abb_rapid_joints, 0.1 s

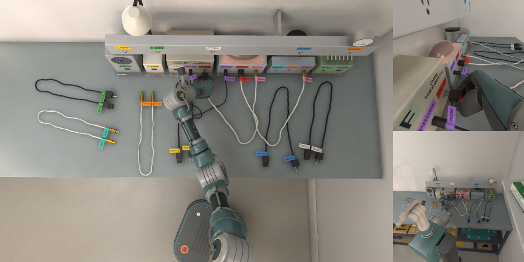R joints 20 30 35 67 -40 -89 129, 353 -722 891, 19 -60 -78, -95 -32 1, 10, tips 15 29 124, 15 64 125, 6 45 62, -10 43 56, -22 42 51. Torso joints 760. Base. Camera 241 -341 2125, 5 -13 -99, -93 -38 0
MoveAbsJ [19.8,29.9,34.7,67.2,-40.1,-89.1,128.7], vmax, fine, tool0;
g_MoveTo 9.7;
Set_thumb [14.9,29.5,123.5];
Set_index [15.1,63.6,125.3];
Set_middle [6.1,44.8,62.5];
Set_ring [-10.0,43.0,55.8];
Set_little [-21.7,41.7,50.7];
Set_torso [759.8];
Set_base [0.0,0.0,0.0];

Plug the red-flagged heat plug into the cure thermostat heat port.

MoveAbsJ [22.0,30.7,33.9,63.8,-40.8,-88.8,130.0], vmax, fine, tool0;
g_MoveTo 0.0;
Set_thumb [19.0,60.4,110.6];
Set_index [22.1,29.7,108.4];
Set_ring [-10.1,43.2,55.7];
Set_little [-21.3,41.7,50.7];
Set_base [0.0,-0.1,0.0];
